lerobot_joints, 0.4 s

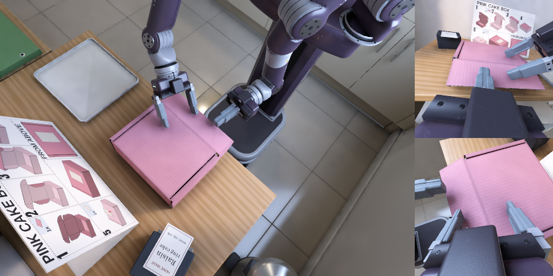R joints -1 45 45 68 -91 -40 20, 526 -34 91, 27 65 -71, 96 -22 16, 92. L joints -31 52 80 60 23 -96 4, 454 57 89, 99 -13 -7, -13 -99 0, 0. Torso joints 786. Base. Camera 794 222 782, -36 -20 -91, -67 73 11
{"right_j1.pos": -1.4, "right_j2.pos": 44.9, "right_j3.pos": 44.8, "right_j4.pos": 67.9, "right_j5.pos": -90.7, "right_j6.pos": -40.1, "right_j7.pos": 19.8, "right_grip.pos": 98, "left_j1.pos": -30.6, "left_j2.pos": 51.6, "left_j3.pos": 79.6, "left_j4.pos": 60.2, "left_j5.pos": 23.2, "left_j6.pos": -96.5, "left_j7.pos": 4.4, "left_grip.pos": 0, "t1.pos": 785.6, "forward.pos": 0.0, "left.pos": 0.0, "turn_left.pos": 0.0}

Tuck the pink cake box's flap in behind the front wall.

{"right_j1.pos": -1.5, "right_j2.pos": 45.8, "right_j3.pos": 44.6, "right_j4.pos": 67.7, "right_j5.pos": -91.0, "right_j6.pos": -39.7, "right_j7.pos": 20.5, "right_grip.pos": 98, "left_j1.pos": -32.9, "left_j2.pos": 62.8, "left_j3.pos": 72.8, "left_j4.pos": 50.6, "left_j5.pos": 24.5, "left_j6.pos": -92.4, "left_j7.pos": 2.3, "left_grip.pos": 0, "t1.pos": 784.9, "forward.pos": 0.0, "left.pos": 0.0, "turn_left.pos": 0.0}
